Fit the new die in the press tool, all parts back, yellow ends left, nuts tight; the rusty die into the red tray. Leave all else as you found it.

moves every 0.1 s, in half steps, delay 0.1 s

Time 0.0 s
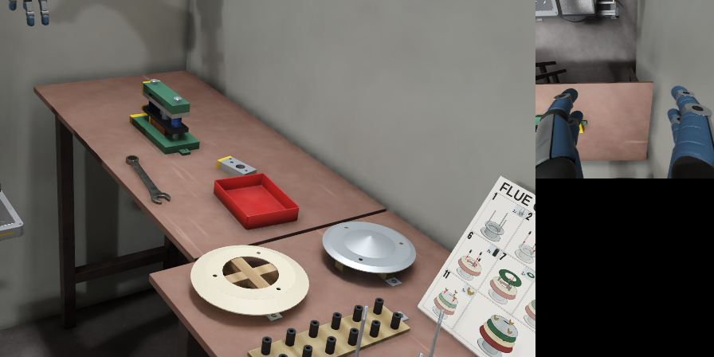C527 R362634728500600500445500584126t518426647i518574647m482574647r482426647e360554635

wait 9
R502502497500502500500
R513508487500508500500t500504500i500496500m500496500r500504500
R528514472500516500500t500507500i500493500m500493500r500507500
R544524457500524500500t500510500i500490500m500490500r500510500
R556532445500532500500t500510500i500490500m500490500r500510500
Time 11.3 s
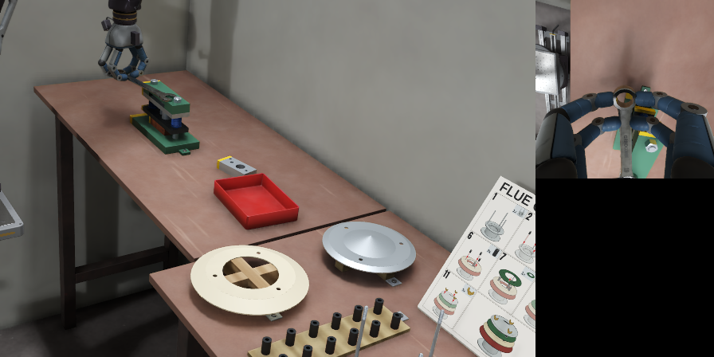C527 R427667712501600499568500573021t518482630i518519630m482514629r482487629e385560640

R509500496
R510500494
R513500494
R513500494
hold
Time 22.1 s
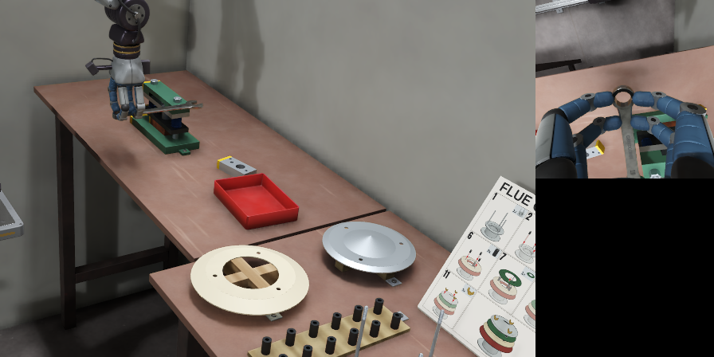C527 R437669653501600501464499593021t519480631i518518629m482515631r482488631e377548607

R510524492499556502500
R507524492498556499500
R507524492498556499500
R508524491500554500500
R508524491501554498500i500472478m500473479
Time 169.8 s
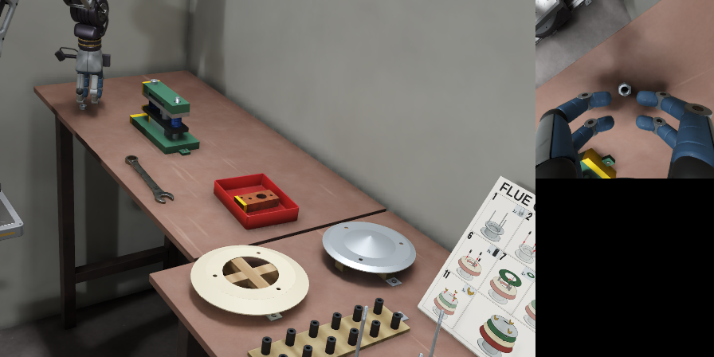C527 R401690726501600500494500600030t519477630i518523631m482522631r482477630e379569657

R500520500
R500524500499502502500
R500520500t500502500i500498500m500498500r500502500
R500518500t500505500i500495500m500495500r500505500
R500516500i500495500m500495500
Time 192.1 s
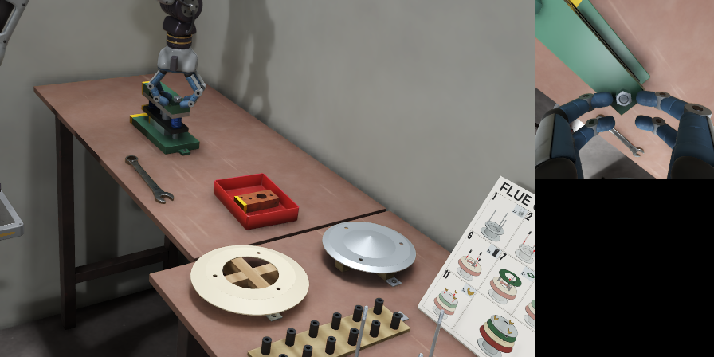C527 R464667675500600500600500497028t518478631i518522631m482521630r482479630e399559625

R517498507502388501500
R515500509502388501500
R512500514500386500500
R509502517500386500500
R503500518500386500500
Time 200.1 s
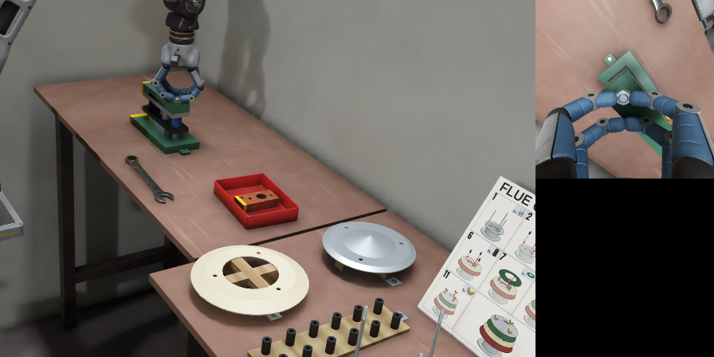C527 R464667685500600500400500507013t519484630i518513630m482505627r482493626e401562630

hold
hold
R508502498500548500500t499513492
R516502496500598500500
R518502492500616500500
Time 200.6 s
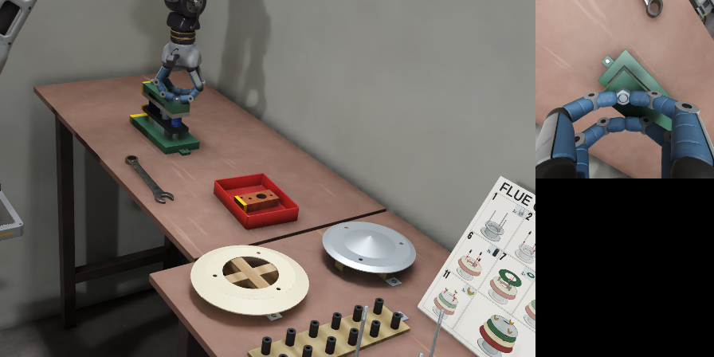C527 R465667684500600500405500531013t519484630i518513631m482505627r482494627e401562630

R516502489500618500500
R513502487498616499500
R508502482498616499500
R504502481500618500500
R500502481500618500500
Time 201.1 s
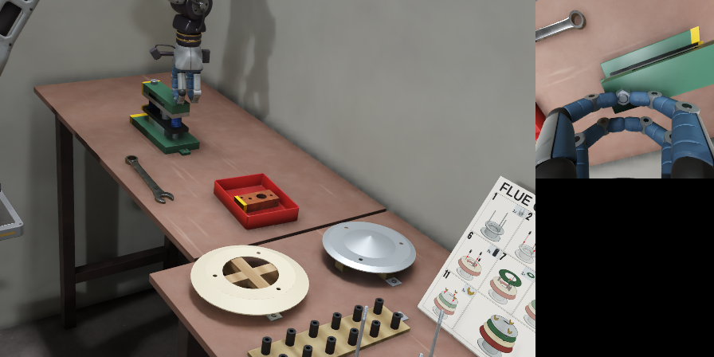C527 R469667681500600500486500599013t518484630i518513631m482505627r482494627e403562629

R494502483500616500500
R489502484500612500500
R490502489499586502500
R492502493499556502500
R491502495498542499500
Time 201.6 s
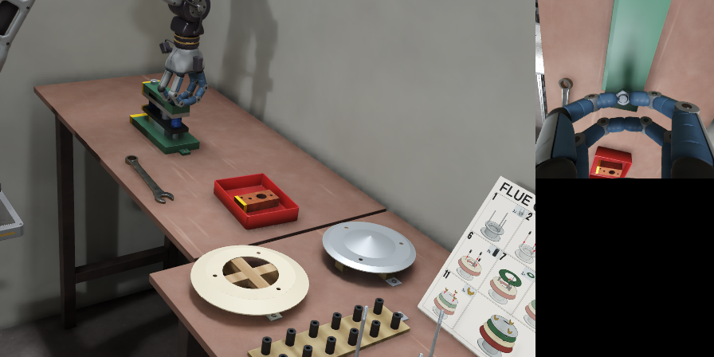C527 R468667677500600501572500569013t518484630i518513631m482505627r482494627e402560626

R490502497498540499500
R492502498499540502500
R491502499499540502500
R491502499500540500500
R491502499500540500500
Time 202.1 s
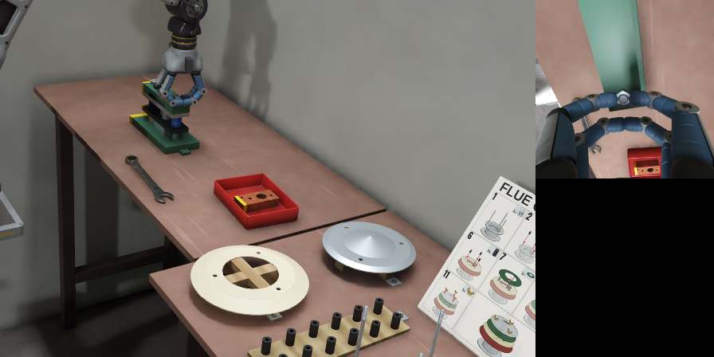C527 R466667676500600501593500537013t518485630i518513631m482505627r482494627e400560625

R491502499500540500500
R490502501499538502500
R490502501499538502500
R490502501500540500500
R491502504500540500500
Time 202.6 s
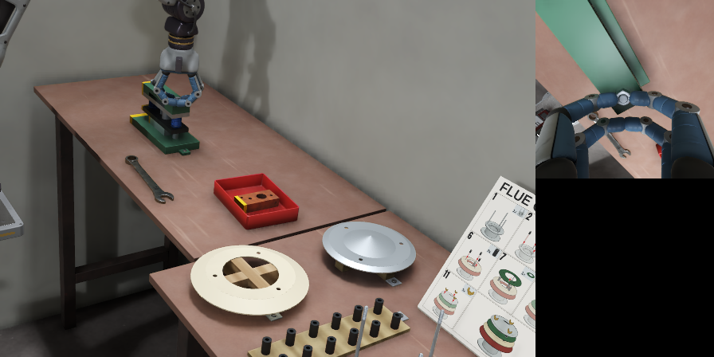C527 R465667675500600501600500500013t518485630i518513631m482505627r482494627e399559625

R491502504499540502500
R491502504499540502500
R491502504498540499500i499477485
R490502506498540499500
R491502507499538502500
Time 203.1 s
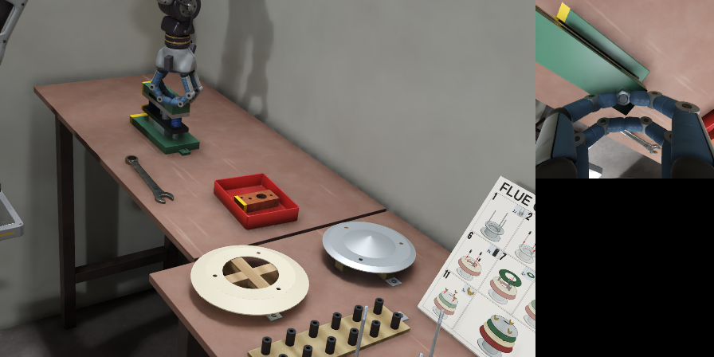C527 R463667676501600500593499462013t518485630i518514631m482505627r482494627e398558624

R492502505501530503500
R500500500500494500500
hold
Rt501513492i499477484
Ri499477484
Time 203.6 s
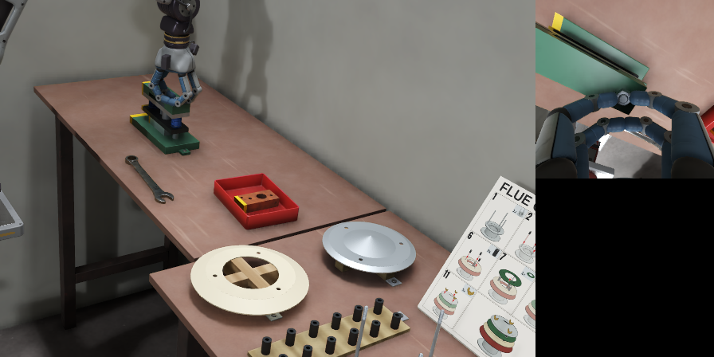C527 R462667676501600500589499455013t519484630i518514631m482505627r482494627e398558624

Rt500513493i499477484
Rt500510495i499482489m500489494r500510495
Rt500503498i500493497m500496498r500504498
Rt500499500i500499500m500500499r500500499
Ri500501500m500501500r500499500
Rt500499500
R500500500499498502500t500499500i500501500m500501500r500499500
Rt500497500i500502500m500503500r500497500
R500500500500500500500t500494500i500506499m500509501r500491501
R500498500t499500500i500501499m500506501r500495501
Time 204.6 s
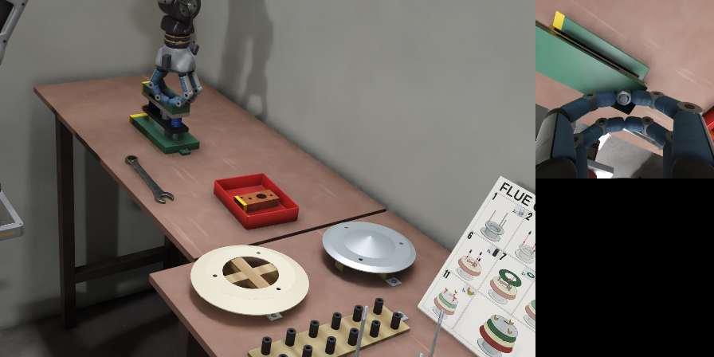C527 R462667676500600500590500456018t519482630i518516632m482507628r482492627e398558625

R498484496500498500500t500499500i500502499m500508502r500493502
R493476489500492500500t500497500i500504500m500509502r500492502
R478494466500474500500t500492502i500507500m500511502r500489502
R464520444500454500500t500491501i500509500m500511501r500489501
R456532430500444500500t500495500m500508500
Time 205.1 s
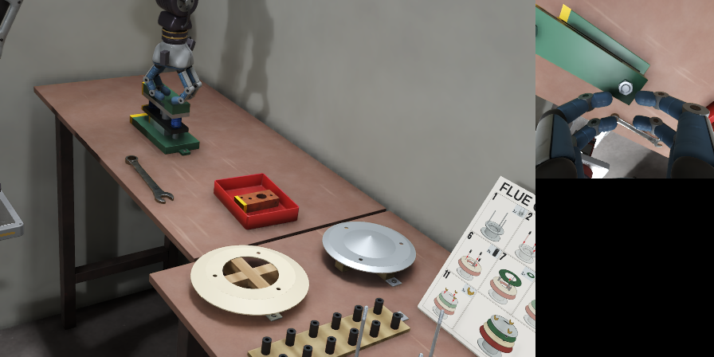C527 R460664672500600500593500464030t519476631i518522631m482520630r482480630e395556622

R455538427500442500500
R454542429500440500500r500498500
R455542431500440500500
R460546439500442500500
R469550451500448500500
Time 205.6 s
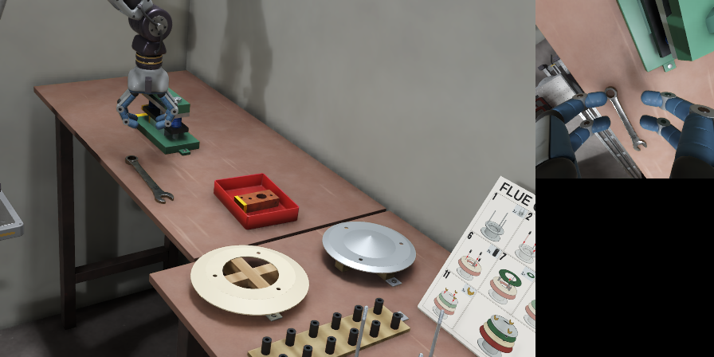C527 R448675653500600500598500518041t519471631i518528631m482528630r482472630e388552613

R483546474499466502500
R495534492499484502500
R500520500500494500500
hold
hold
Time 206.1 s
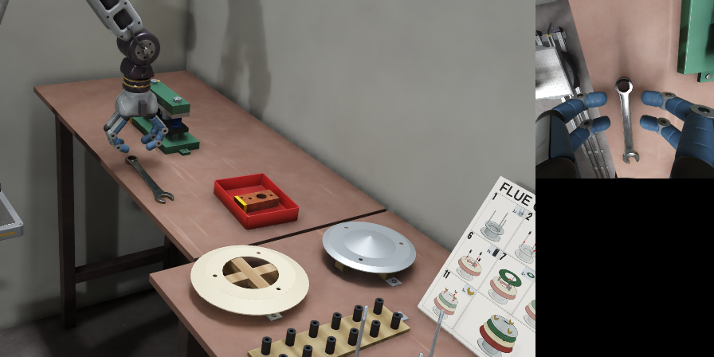C527 R444685646500600501589500545041t519471631i518528631m482528630r482472630e390553613

hold
R500516500498496499500
R500534500498492499500
R500542500499492502500
R498540499500496500500
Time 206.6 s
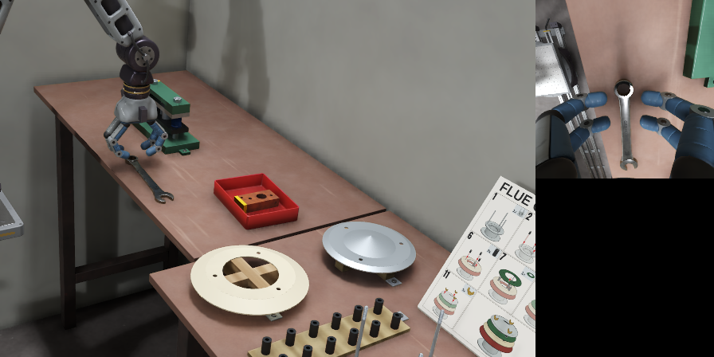C527 R444690646500600500588500548041t519471631i518528631m482528630r482472630e393554615

R500532500
R500518500t500503499i500498499m500498500r500502500
R500512500t500507499i500494499m500495500r500505500
R500510500t500506500i500495500
Ri500495500m500495500r500505500
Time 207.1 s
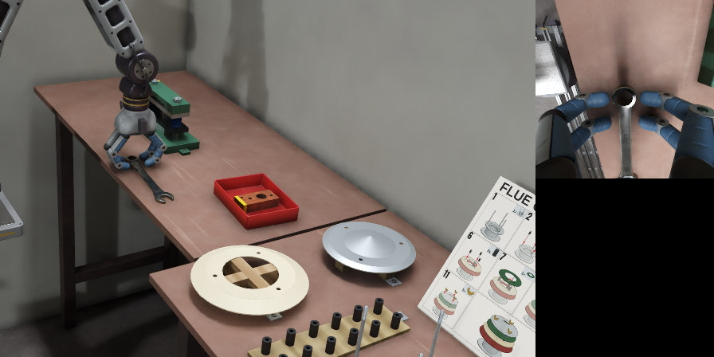C527 R444697646500600500587500549034t519476630i518525630m482525630r482475630e398556618

Ri500495500m500495500r500505500
Rt500501500i500495500m500495500r500505500
Rt500502500i500495500m500495500r500505500
Rt500503500i500495500m500495500r500505500
Rt500501500i500499500m500495500r500505500
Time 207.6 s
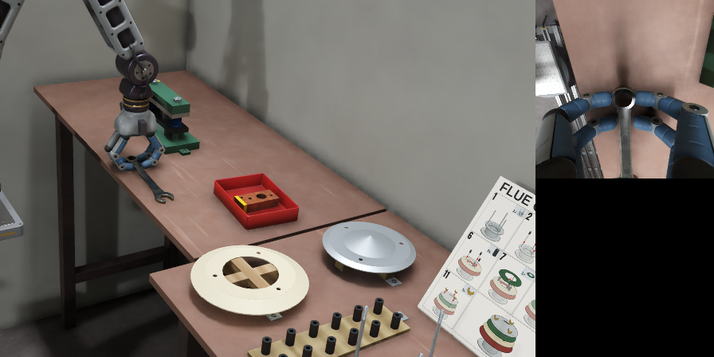C527 R444697646500600500587500549024t519479631i518519631m482518630r482482630e398557618

Rt500499500i500501500m500495500r500505500
Rm500495500r500499500
Rt500505498i500492497m500495497r500505497
Rt500513494i500481490m500484490r500517490
Rt500520488i500473481m500475481r500527481
Rt500520487i500471479m500474480r500528480
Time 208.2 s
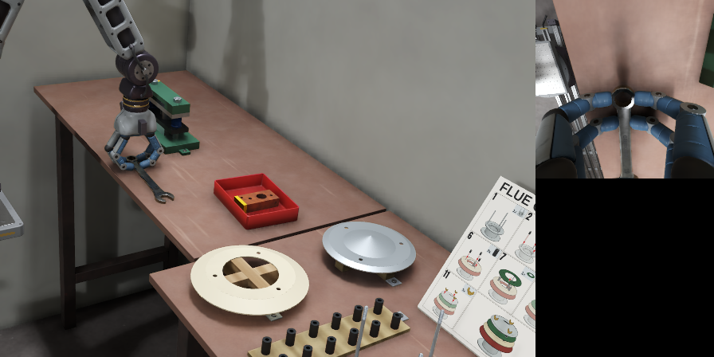C527 R444697646500600500587500549021t519480631i518517630m482513630r482485630e398557618

Rm500474481r500527481
hold
hold
R500486500
R500472500500498500500
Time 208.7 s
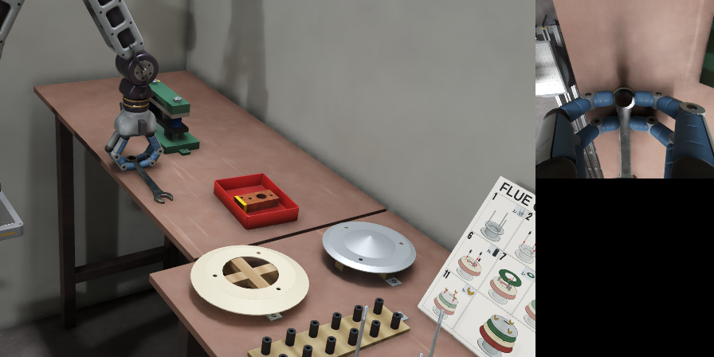C527 R444697646500600500587500549021t519481630i518518630m482513629r482486629e398557618

R499468497500490500500
R498470496500480500500
R496470495500468500500
R495470492498456499500
R493468491498448499500
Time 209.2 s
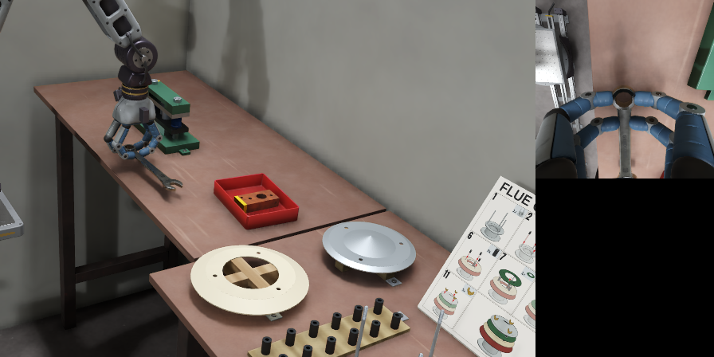C527 R443689645500600500576500565021t519481630i518518630m482513629r482486629e392554614

R493466491500446500500
R493468491500446500500
R493468491497446501500
R493468491498446499500
R493468491500446500500
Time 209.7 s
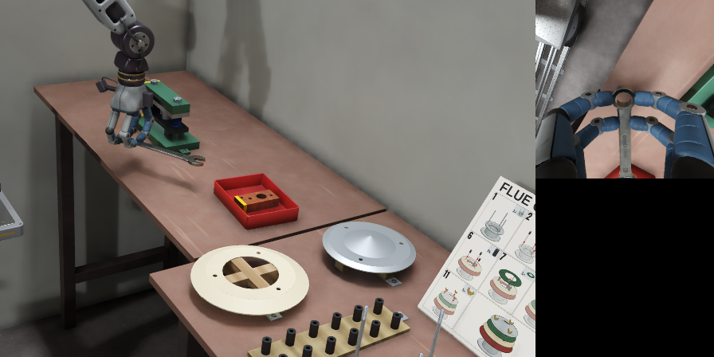C527 R441680643500600499534500594021t519481630i518518630m482513629r482486629e385550609

R492466490500446500500
R493468491500446500500
R493468491500446500500
R494468490500446500500
R493466489498446499500
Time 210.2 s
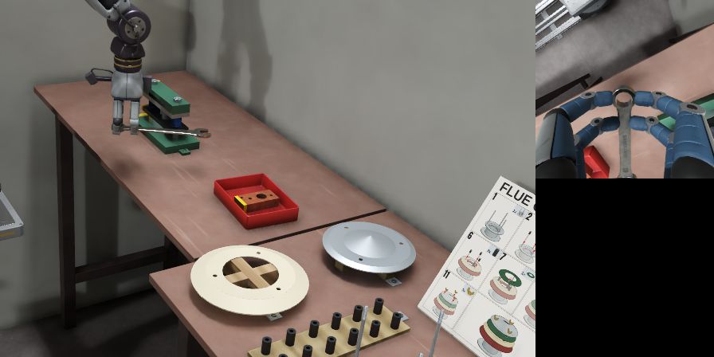C527 R439672641500600500488500599021t519481630i518518630m482513629r482486629e377548604

R493468491499448497500
R492468493501448498500
R492468490500446500500i501471478m501475482r501527482
R493470491500448500500
R493472491500452500500
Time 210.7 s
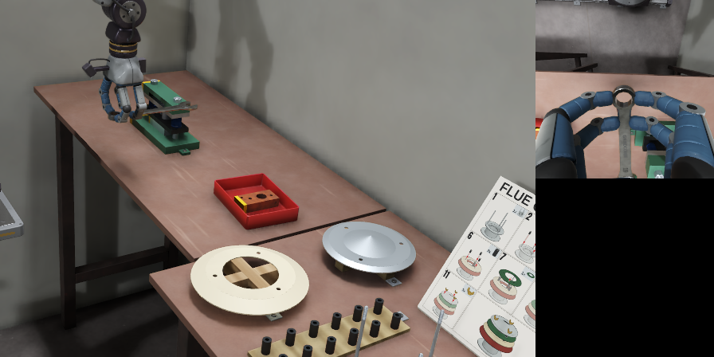C527 R437662638501600500437500578021t519481630i518518630m482513629r482486629e370547600

R495480492500462500500
R498488496500474500500
R500496500500488500500
R500498500
hold
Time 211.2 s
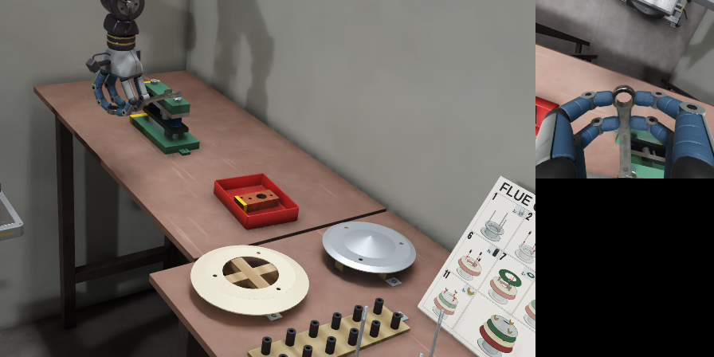C527 R436659636500600500419500559021t519481630i518518630m482513630r482486630e366546598

R500498500503500499500
hold
hold
R500516500
R497530501
R499532502500498500500
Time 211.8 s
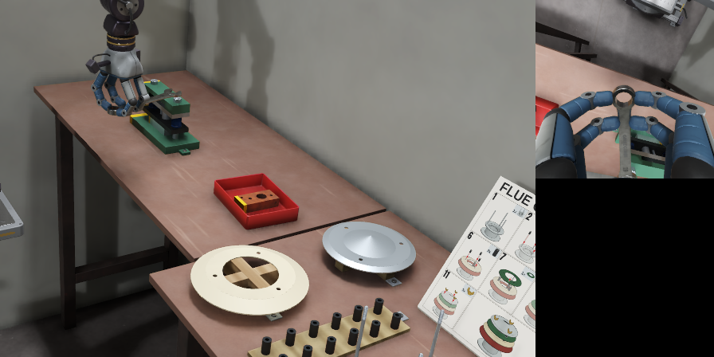C527 R436660636500600500419500559021t519481630i518518630m482513630r482486630e367546598

R499526502
R500520504
R501512505501500498500
R505504508
R504500509
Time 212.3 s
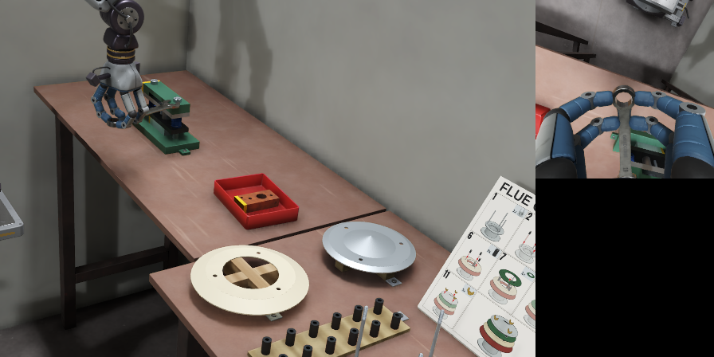C527 R436666637500600500419500558021t519481630i518518630m482513630r482486630e371547600

R503500511
R504500509t499520487i501470478m501475483r501527482
R504500509
R505498512
R505498512i501470477m501475482r501527482
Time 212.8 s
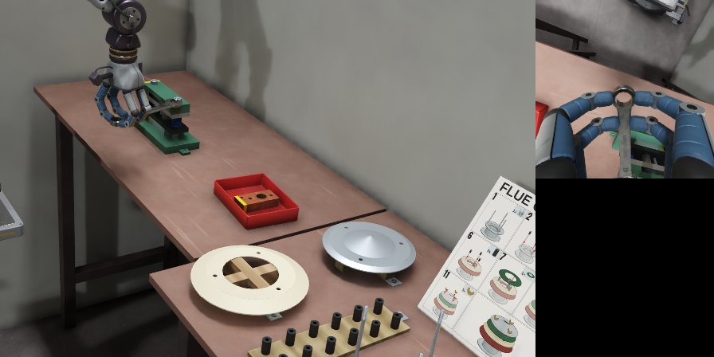C527 R437667640501600501419500559021t519481630i518518630m482513630r482486630e372547602

R505500512
R502500508
hold
hold
hold
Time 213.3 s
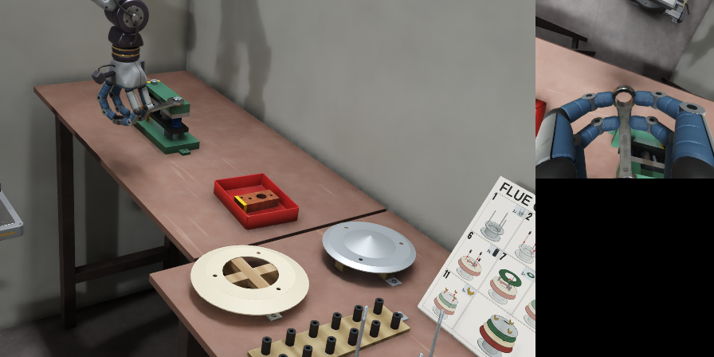C527 R438667642501600501419500559020t518481630i518518630m482513630r482486630e373547603

R491500507500506500500
R480500514500514500500t500519486i501470476m501474482r501526482
R470498524500522500500
R463500534500530500500
R463500539499532502500
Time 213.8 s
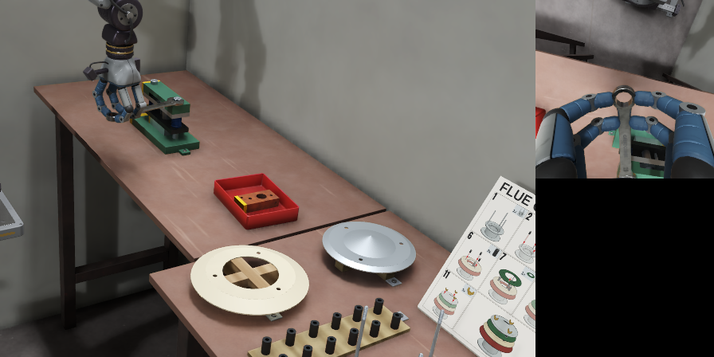C527 R433666646501600500428500569020t518481630i518518630m482513630r482486630e372547603

R464500541499532502500
R467500543500532500500i501470476m501475482r501527482
R471500545500532500500i501470476m501475482r501527482
R474500547502532501500i501470476m501475482r501527482
R476500548502532501500
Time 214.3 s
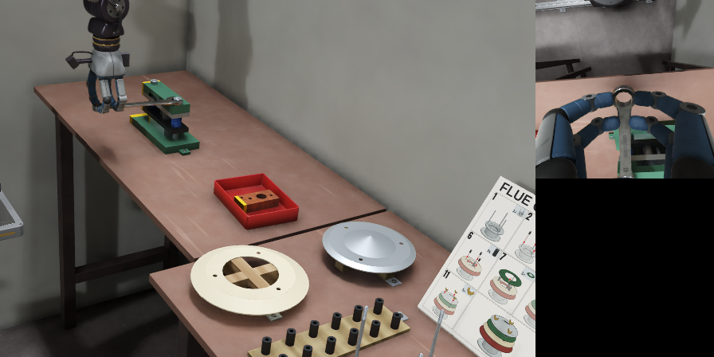C527 R424667658501600500453501588020t518481630i518518630m482513630r482486630e370547605

R479500551500532500500
R483500553499532502500
R487500553499532502500
R489500554502532501500i501470476m501475483r501527482
R493500554502532501500
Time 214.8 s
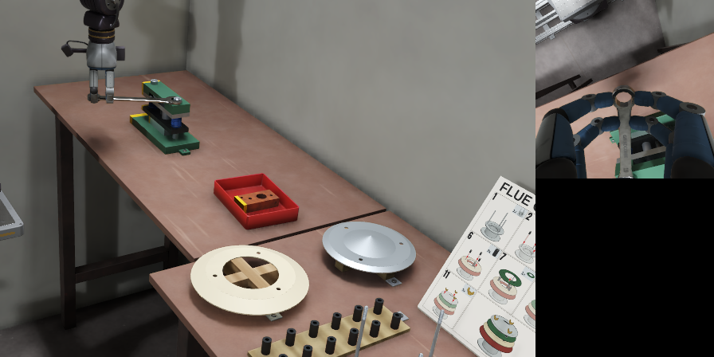C527 R419667672501600500483501599020t518481630i518518630m482513630r482486630e372548611

R497500556500532500500
R500500556500532500500
R503500553500530500500
R504500544502524501500
R506500534502518501500
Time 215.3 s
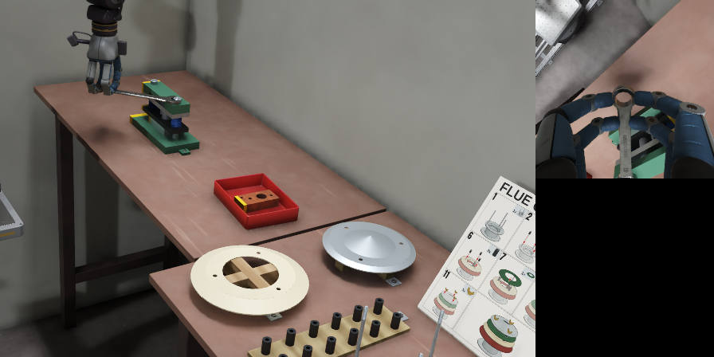C527 R419667685501600499514500599020t518481630i518518630m482513630r482486630e376551620

R502498520500510500500
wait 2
R501500503
hold
R500500507502502501500
R502500513502504501500
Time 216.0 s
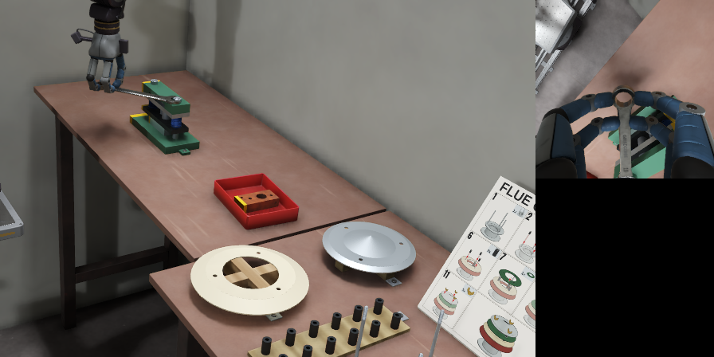C527 R419667688501600500521500598020t518481630i518518630m482513630r482486630e377552623

R503500514500504500500
R503500514500506500500
R502500515500506500500
R502500515500506500500
R503500514500506500500
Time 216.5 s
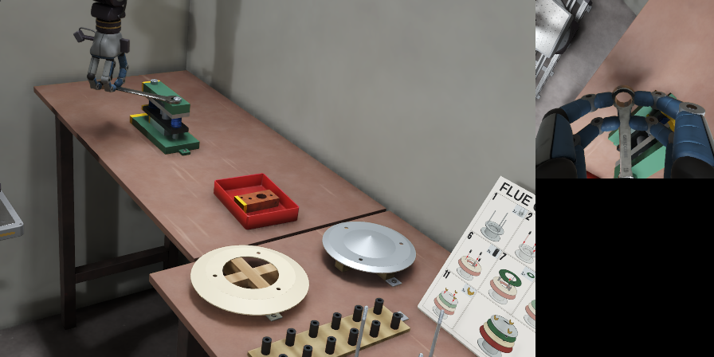C527 R420667691501600500527500596020t518481630i518517630m482513630r482486630e378552625

R503498514502506501500
R505498515502506501500
R505500515500506500500
R504500516500506500500
R505500515500506500500
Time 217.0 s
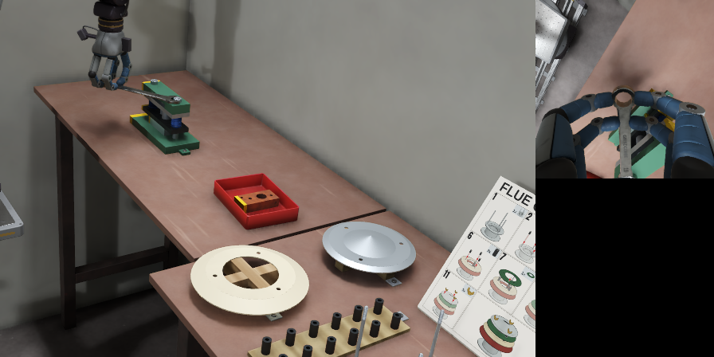C527 R421667694501600500533500594020t518481630i518517630m482513630r482486630e379553627

R505500515502506501500
R505500515502506501500
R505498515500506500500
R505500515500506500500t500520485m501475484r501526483
R505500515502506501500
